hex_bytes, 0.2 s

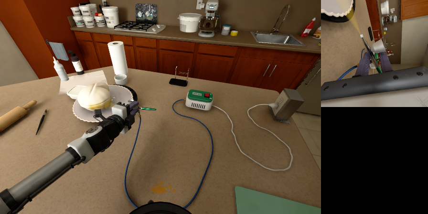R -109 406 453, 39 20 90, 4 -98 20, 25. Base. Head 0 42. Camera 1477, 0 67 74, 100 0 0

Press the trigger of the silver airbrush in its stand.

7E28619EB7F794C7B3CF8800800800800800
